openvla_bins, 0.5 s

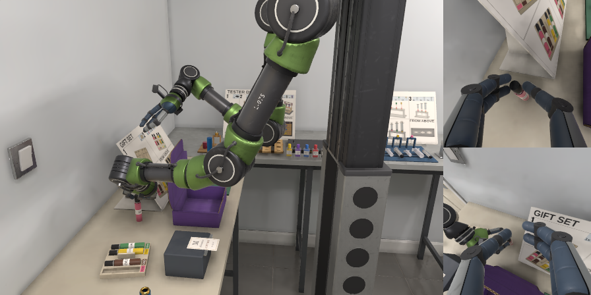R -259 -72 1259, -72 70 0, -31 -32 90, 18, tips 0 -18 146, 12 17 147, -12 17 147. L -287 164 1264, -33 35 88, 93 27 24, 18, tips 0 17 146, 12 -18 147, -12 -18 147. Base. Camera 1531, -2 -94 -34

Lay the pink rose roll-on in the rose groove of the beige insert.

128 128 128 128 128 128 36 128 128 128 128 128 128 128 128 128 127 129 131 128 128 128 0 128 121 126 128 133 126 128 133 127 128 128 128
